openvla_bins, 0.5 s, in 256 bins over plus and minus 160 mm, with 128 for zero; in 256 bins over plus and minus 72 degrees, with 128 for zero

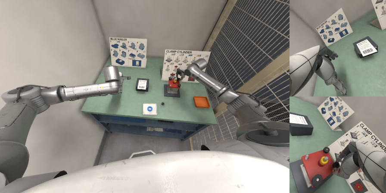R 306 -162 868, 2 58 81, -42 -73 53, 9, tips 16 33 134, 17 69 135, 7 47 72, -11 45 63. L -173 -87 731, 0 58 81, 16 80 -57, 104, tips 9 10 133, 25 -112 135, 6 -113 135, -11 -113 131. Base. Camera 755, 0 -58 -82

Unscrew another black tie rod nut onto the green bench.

129 127 128 128 105 96 26 127 115 132 126 143 133 128 128 130 128 127 129 128 128 129 128 128 128 255 128 128 128 128 128 128 128 128 128 128 128 128 128 128 128
